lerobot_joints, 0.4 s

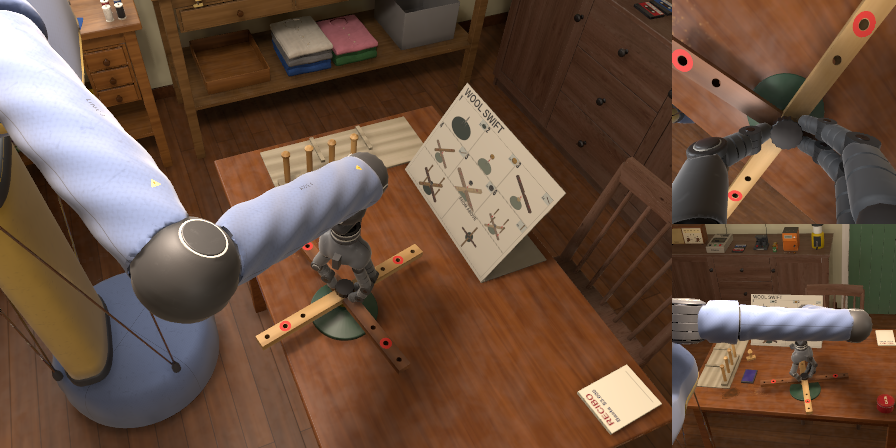R joints 59 66 -89 104 -66 -19 167, 590 -479 862, -1 -1 -100, 74 -68 0, 33, tips 0 -27 176, 15 28 177, -15 29 178. Torso joints 929. Base. Camera 338 -1143 1917, 21 61 -77, 95 -32 1
{"j1.pos": 59.0, "j2.pos": 65.7, "j3.pos": -89.1, "j4.pos": 104.3, "j5.pos": -66.4, "j6.pos": -19.2, "j7.pos": 167.4, "grip.pos": 21, "thumb_x.pos": 0.0, "thumb_y.pos": -26.9, "thumb_z.pos": 176.2, "index_x.pos": 15.2, "index_y.pos": 27.8, "index_z.pos": 177.4, "middle_x.pos": -15.2, "middle_y.pos": 28.6, "middle_z.pos": 177.7, "t1.pos": 928.5, "forward.pos": 0.0, "left.pos": 0.0, "turn_left.pos": 0.0}

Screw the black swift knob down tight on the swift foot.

{"j1.pos": 59.0, "j2.pos": 65.8, "j3.pos": -89.1, "j4.pos": 104.3, "j5.pos": -66.3, "j6.pos": -19.1, "j7.pos": 166.0, "grip.pos": 11, "thumb_x.pos": 0.0, "thumb_y.pos": -20.3, "thumb_z.pos": 174.3, "index_x.pos": 15.2, "index_y.pos": 23.2, "index_z.pos": 176.1, "middle_x.pos": -15.2, "middle_y.pos": 22.0, "middle_z.pos": 176.7, "t1.pos": 928.6, "forward.pos": 0.0, "left.pos": 0.0, "turn_left.pos": 0.0}
